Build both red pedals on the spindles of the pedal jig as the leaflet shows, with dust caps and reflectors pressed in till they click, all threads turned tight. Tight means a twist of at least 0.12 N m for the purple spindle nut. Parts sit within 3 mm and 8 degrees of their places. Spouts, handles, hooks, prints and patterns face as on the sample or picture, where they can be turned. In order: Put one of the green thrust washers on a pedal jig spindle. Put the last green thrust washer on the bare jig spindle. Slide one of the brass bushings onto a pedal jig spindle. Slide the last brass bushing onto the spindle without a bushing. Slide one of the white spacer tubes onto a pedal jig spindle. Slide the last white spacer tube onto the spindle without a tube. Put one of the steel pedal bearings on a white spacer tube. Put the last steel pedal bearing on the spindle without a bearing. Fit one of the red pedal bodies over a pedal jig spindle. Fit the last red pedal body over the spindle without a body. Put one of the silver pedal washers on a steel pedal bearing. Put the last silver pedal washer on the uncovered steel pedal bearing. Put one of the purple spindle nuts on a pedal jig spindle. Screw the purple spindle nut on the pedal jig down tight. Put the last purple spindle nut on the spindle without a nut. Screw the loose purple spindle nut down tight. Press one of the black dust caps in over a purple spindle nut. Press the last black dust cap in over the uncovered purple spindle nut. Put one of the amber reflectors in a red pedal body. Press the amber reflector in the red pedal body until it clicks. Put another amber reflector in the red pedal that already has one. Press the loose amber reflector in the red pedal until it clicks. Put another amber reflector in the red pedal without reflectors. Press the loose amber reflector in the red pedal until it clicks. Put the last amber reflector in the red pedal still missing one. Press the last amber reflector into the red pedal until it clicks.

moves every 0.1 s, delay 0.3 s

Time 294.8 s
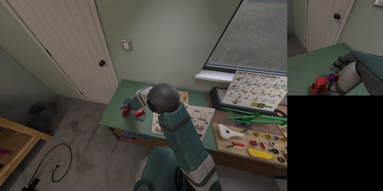C552 R459681360467594493481500598033t514523624i524569625m506572625e514560295 E525552

hold
R500498500t501498500i499502500m500501500
R501490500m500502500
R504482502
R515484508500501498500t500499500i500501500
R527490514499502496500
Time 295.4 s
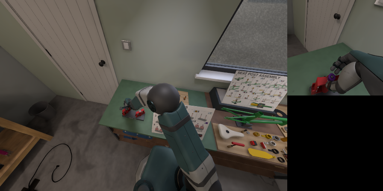C552 R459681360467594493481500598030t515524624i524569626m507570625e514560295 E525552

R538497520498503494500
R545500524498504493500
R549503526498504493500
R549504526498504493500
R549505526497504494500
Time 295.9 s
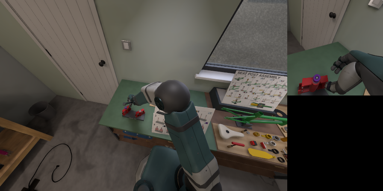C552 R470675366473596493484503599034t515522624i524571626m507571625e521556295 E525552

R550507526497503494500
R550509524498503494500
R551510522498503495500
R551513520499503495500
R551515518500503496500
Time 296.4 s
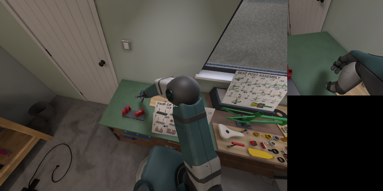C552 R496678380484598490491509599034t515522624i524571626m507571625e530558302 E525552

R551518514500503496500
R552519510501503496500
R552520507502503496500
R551521505503503496500
R549521502504503496500
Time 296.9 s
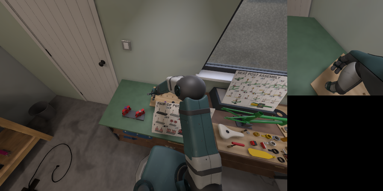C552 R523685391492599488498512599034t515522624i524571626m507571625e541565310 E525552

R547521501504503497500
R538517500503503497500
R528512500503502498500
R515506499
hold
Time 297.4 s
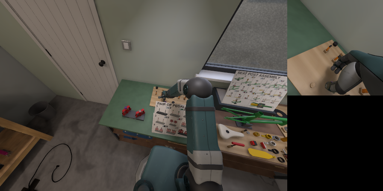C552 R550697393498600494505506600034t515522624i524571626m507571625e553572316 E525552

hold
hold
hold
hold
hold
R497507501500499500500
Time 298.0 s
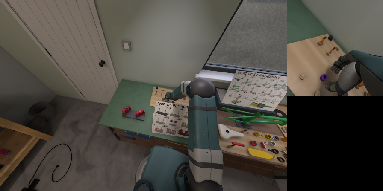C552 R557700394500600497507504600034t515522624i524571626m507571625e556574317 E525552

R494513501
R494514501500499500500
R496511500500499500500
R498510499
R499509500
hold
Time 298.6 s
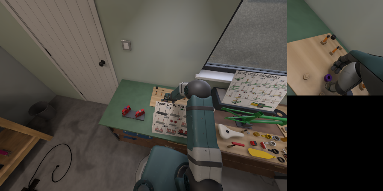C552 R555705394500600496505504600034t515522624i524571626m507571625e555577318 E525552

R500502500
hold
R500500500
Rt500505500i500495500m500495500
hold
Rt500505500i500494500m500495500
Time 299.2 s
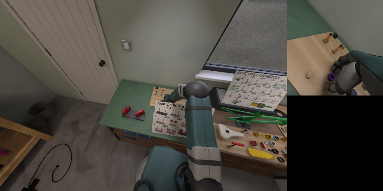C552 R555708394500600496505504600034t515522624i524571625m507571625e555580320 E525552

Rt500504500i500494500m500495500
Rt500504500i500494500m500495500
Rt500504500i500494500m500495500
Rt500504500i500494500m500495500
Rt500504500i500494500m500495500
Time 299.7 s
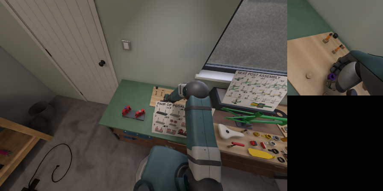C552 R555708394500600496505504600021t515528624i524564626m507565625e555580320 E525552

Rt500501500i500498500m500499500
Rt500506498i499497498m500498498
Rt501512497i499496498m500496498
Rt501515495i499494497m499495497
Rt501513496i499494498
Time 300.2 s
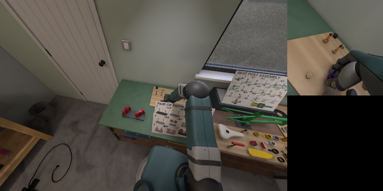C552 R555708394500600496505504600015t515530625i524558626m507560626e555580320 E525552

Rt501513496i499493498m499493498
Ri498492498
hold
hold
R500492500
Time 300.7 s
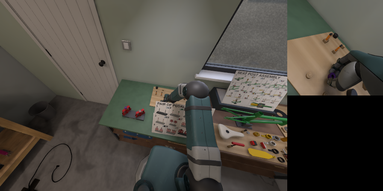C552 R555708394500600496505504600011t515533624i524559626m506560625e555580320 E525552

R499483500
R494478499499499500500
R486478499498497500500
R474477500497495500500
R463477500495494501500
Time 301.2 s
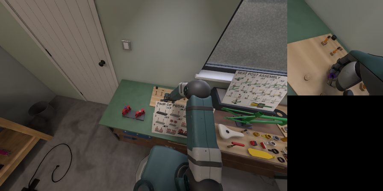C552 R554703394500600496505504600011t515533624i524559626m506560625e555577319 E525552

R458476497495493501500
R456474494496492500500
R456474490497492500500
R457475486498491500500
R458477481498491500500
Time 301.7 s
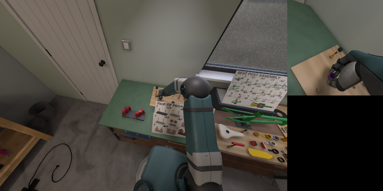C552 R537690392500599489494511599011t515533624i524559626m506560625e548569313 E525552

R458478478499491500500
R459480473500491500500
R461482469502491500500
R464487465503491501500
R467493461504491502500
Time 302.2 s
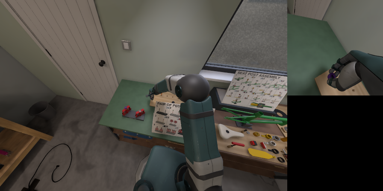C552 R515677382503599487477513596011t515533624i524559626m506560625e538558304 E525552

R470497459505492502500
R473500460505493503500
R480501468504494502500
R486502478502496501500
R492502489501498501500
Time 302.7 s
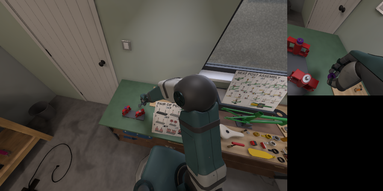C552 R498672362502600496461505592011t515533624i524559626m506560625e532549292 E525552

R497501496
hold
hold
hold
hold
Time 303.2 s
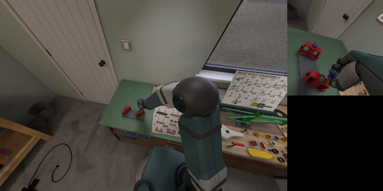C552 R493673354500600499456501590011t515533624i524559626m506560625e530546287 E525552

hold
R497505498500499500500
R494511497500498500500
R494511498
R497508498500499500500
R499506498
R500504499
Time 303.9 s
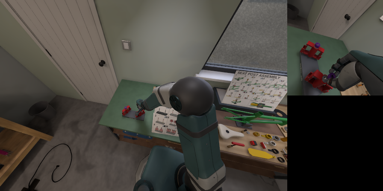C552 R491676354500600499455501589011t515533624i524559626m506560625e528548289 E525552

R500502500
R500501500t502512497i498491497m500494497
R500501501
hold
R501501500
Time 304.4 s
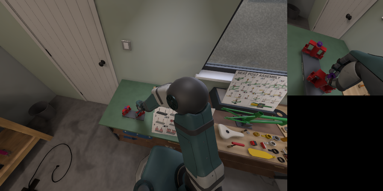C552 R490679353500600499454501589011t515533624i524559626m506560625e527549290 E525552

R501501499
hold
hold
R500500500
hold
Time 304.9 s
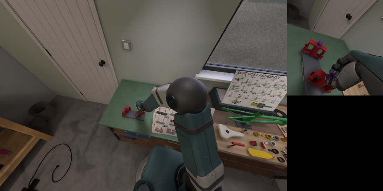C552 R490679353500600499454501589012t515532624i524558626m506559625e527550291 E525552

hold
R500503500
R500506500
hold
R500501500
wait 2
Rt501507498i499496499m500498499
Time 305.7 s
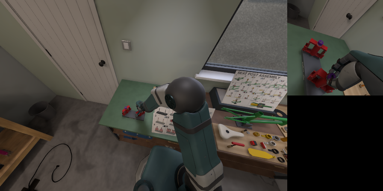C552 R490681353500600499454501589012t515532625i524558626m506559625e526551292 E525552

Rt501500500i500499500m500499500
Rt500498500i500502500m500502500
Rt500496500i500504500m500504500
Rt500492500i500512500m500510500
Rt500492499i500512499m500511500
Rt500496499i500508499m501506500
Ri500502500
Rt500501500
Ri500499500
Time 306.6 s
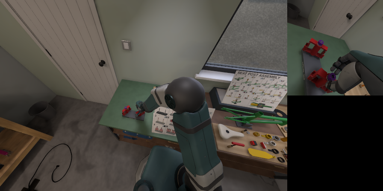C552 R490681353500600499454501589031t515523624i524569625m506569625e526551292 E525552

Rt500501501
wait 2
R501499500503493496500
R501498499506487492500
R500498499508482490500
R500497499510479488500
R500497499510479487500
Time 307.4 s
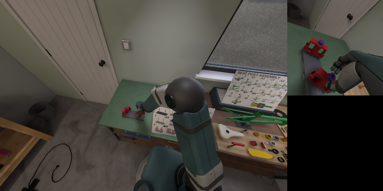C552 R491681353503600501451500587030t515524625i524569625m507570625e526551292 E525552

R500497499510479487500
R500497499510480488500
R501497499510482489500
R503499498507488492500
R506500496
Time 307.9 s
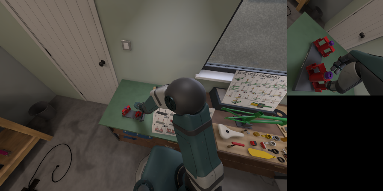C552 R491679354520595524422501562030t515524625i524569625m507570625e525550290 E525552

R509500499501500499500
R512500503500502500500
R513501503500503500500i500496500
R513501501
R511501497499502500500i499493499
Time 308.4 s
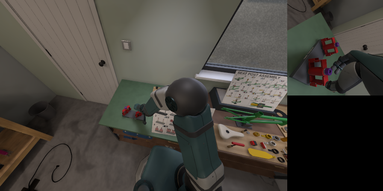C552 R494678354526589538412505548032t515524625i524572626m507570625e526549289 E525552

R508500494i499492499
R504500491
R500501490500499500500i500496499
R496501491500498500500i501500500
R493500492500497500500i501502500
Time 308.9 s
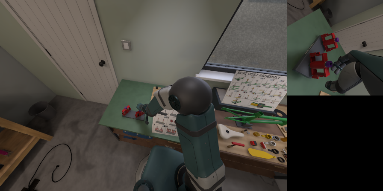C552 R499678353527589537414505551030t515524625i523569625m507570625e528548289 E525552

R491500494500497500500i501504501
R489500496500497500500i501506501
R489500499i501507502
R490500503500499500500i501508502
R493501506i501510502
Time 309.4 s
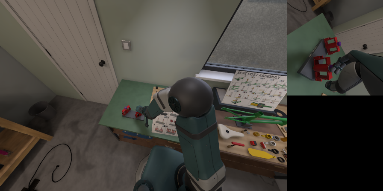C552 R497678349526589538412505548028t515524625i523564624m507570625e527547288 E525552

R496500509500500500500i501510502
R501501512500501500500i500510501
R505501510500502500500i500501500
R507499508500503500500i499497499
R510499506500503500500i499494499
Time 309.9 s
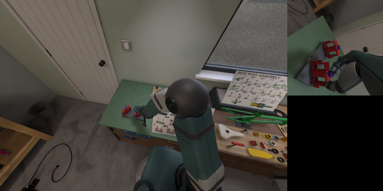C552 R493678350525589538411505546031t515524625i524571626m507570625e525548288 E525552

R511500504500503500500i499493499
R512501501i499492499
R510501497500501500500i499491499
R508500494500501500500i500492499
R504500491i500494499
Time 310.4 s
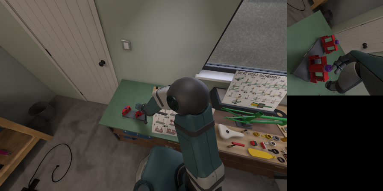C552 R496678354526589537413505550033t515524625i524575626m507570625e527549289 E525552

R500500491500499500500
R496500491500498499500
R493500492500497500500i501503501
R491500493500497500500i501505501
R489500496500497500500i501506501
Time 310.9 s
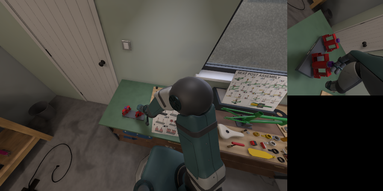C552 R499678351527589537414505551028t515524625i523565625m507570625e528548289 E525552

R489501499i501507501
R490501502500499500500i501509502
R493501506500499500500i502511502
R496500509500500500500i501511502
R500500512500501500500i501511502
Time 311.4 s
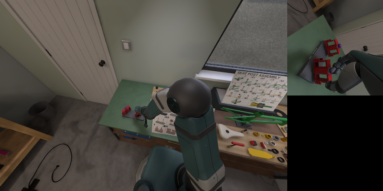C552 R495678349525589538412505546027t515524625i523563624m507570625e526548287 E525552

R505501511500502500500i500501500
R508500508500503500500i499496500
R510500506500503500500i499494499
R511500504500502500500i499493499
R512500501500502500500i499491499
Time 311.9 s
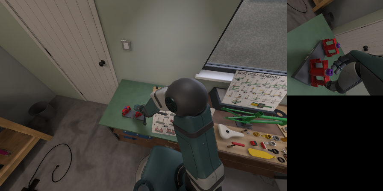C552 R493678352526589538412505547033t515524625i525575626m507570625e526549289 E525552

R510500497i499491499
R507500493500501500500i499491498
R504500491500500500500
R500500490500499500500i500496499
R496500491500498500500i500502501
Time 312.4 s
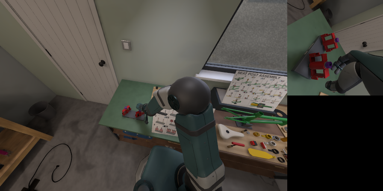C552 R498678354527589537414505551031t515524625i524571626m507570625e528549289 E525552

R493500492500497500500i501504501
R491500494500497500500i501505501
R489500496500497500500i501506501
R489501499i501508502
R491501502499498500500i501509502
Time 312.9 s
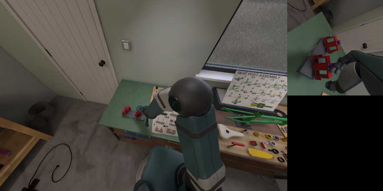C552 R498678350526589538413505549028t515524625i523564624m507570625e527548288 E525552

R494501503i502511502
Ri502512502
R499500502i501511502
Ri500502500
Ri499496499
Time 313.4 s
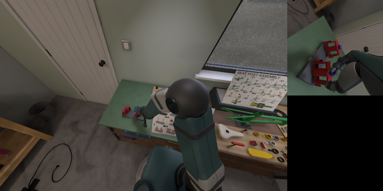C552 R493679349525589538411506546028t515524625i524565625m507570625e525548288 E525552

Ri499495499
R500500502
R499500505i500498500
R499500508500501500500
R501500511
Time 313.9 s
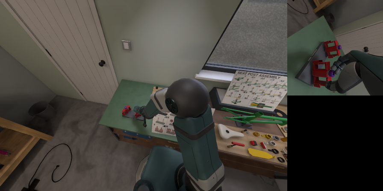C552 R493679349525589538411506546031t515524625i524571625m507570625e525548287 E525552

R502500509501501500500i499498500
hold
R502500501500501500500
Ri499496499
hold
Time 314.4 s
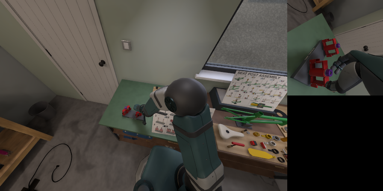C552 R493679353526589538412505547031t515524625i525571626m507570625e525549289 E525552

R504500501i499495499
R509499503500502500500
R512499503500503500500i500494499
R513500501500503500500i500493499
R512501498i500492499
